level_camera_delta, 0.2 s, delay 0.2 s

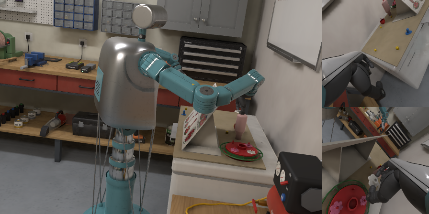R 433 474 1565, 4 100 0, -3 0 100, 19, tips 17 22 106, 17 69 108, 7 43 68. L 205 572 2339, 0 100 0, -87 -1 48, 31, tips 15 -15 107, 16 -78 108, 6 -43 74. Base. Camera 682, 3 29 96, 99 -10 0

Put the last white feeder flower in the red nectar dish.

R500588508501477495498t500501499i501498499m500500500 L500500500t500500500i500500500m500500500 B500500500
